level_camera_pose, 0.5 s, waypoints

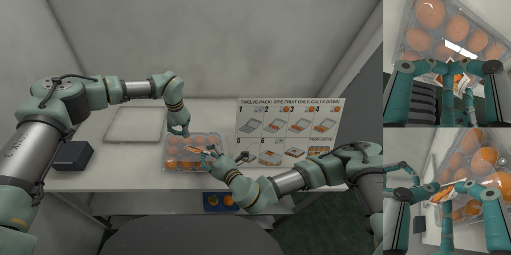R 70 528 378, -38 35 86, -2 92 -39, 27, tips 0 -21 147, 19 11 146, -18 11 147. L -38 508 460, 14 99 0, 48 -7 87, 0, tips 0 9 132, 7 -2 132, -7 -2 133. Base. Head 0 45. Camera 626, 0 71 70, 100 0 0
R517632344462535586498592461027t500500500i500500500m500500500 L491627365514599500548493587000t500500500i500500500m500500500 B500500500 E500500

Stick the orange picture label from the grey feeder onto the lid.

R517632344462535585498592461027m500499500 Lt500498499i497501498m503502498
